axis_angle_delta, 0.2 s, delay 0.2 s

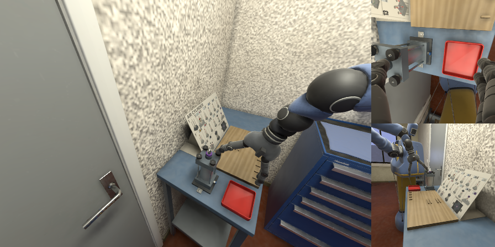R 531 -125 188, 13 32 -94, -33 -88 -35, 152, tips 0 -91 177, 15 91 178, -15 91 178. Base. Camera 142 13 619, 82 17 -55, 20 -98 0

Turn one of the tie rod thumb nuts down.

position: 0.1 0.0 -1.1; rotation: 0.60 0.78 0.19 0.2; thumb: 0.0 0.0 0.0; index: 0.0 0.0 0.0; middle: 0.0 0.0 0.0
base: 0.0 0.0 0.0
